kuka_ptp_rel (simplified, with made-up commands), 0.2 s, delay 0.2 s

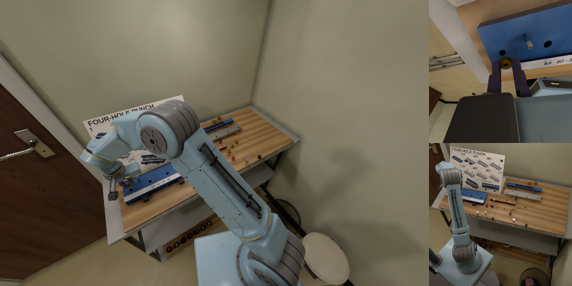R joints -42 41 17 88 -31 62 28, 401 456 83, 0 0 -100, 33 -94 0, 18. Torso joints 471. Head -12 45. Camera 19 169 641, 69 -14 -71, -20 -98 0

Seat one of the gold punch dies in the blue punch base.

GRIP(0.0)
